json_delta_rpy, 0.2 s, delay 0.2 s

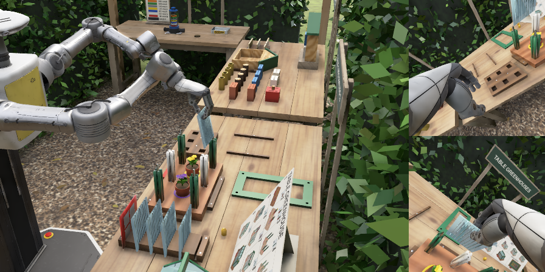R 768 61 299, 22 -7 -97, 97 -7 22, 0, tips 17 42 134, 25 58 135, 7 57 135, -11 56 131. L 560 440 240, 1 -1 -100, -100 9 -1, 42, tips 14 -22 134, 25 -80 135, 6 -80 135, -11 -80 132. Base. Camera 976 -1226 926, -14 87 -48, 99 15 -1

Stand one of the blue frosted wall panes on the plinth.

{"right": {"position": {"x": 0.1, "y": 0.2, "z": -7.7}}, "left": {"grip": 0.41}}
